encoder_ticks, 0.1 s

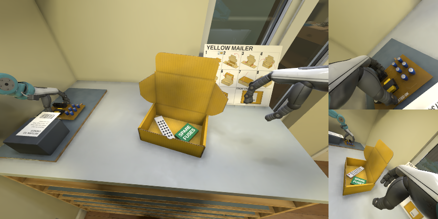R joints 93 60 -58 118 96 -68 22, 467 -160 1096, -3 25 -97, 75 65 14, 48, tips 15 15 124, 21 78 125, 4 78 125. L joints 64 93 -64 85 90 -44 4, 473 610 917, 0 0 -100, -98 -18 0, 81, tips 15 1 125, 21 -94 126, 4 -95 126. Torso joints 254. Base. Head 14 43. Camera 170 21 1314, 71 18 -68, 25 -97 0
3112,2732,1384,3394,3140,1273,2295,48,15,15,124,21,78,125,4,78,125,2779,3102,1323,3016,3073,1547,2091,81,15,1,125,21,-94,126,4,-95,126,254,0,0,2048,2212,2536

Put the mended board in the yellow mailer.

3112,2732,1384,3394,3140,1273,2295,48,15,15,124,21,78,125,4,78,125,2780,3102,1323,3016,3073,1546,2091,77,15,-3,125,21,-90,126,4,-90,126,254,0,0,2048,2212,2536
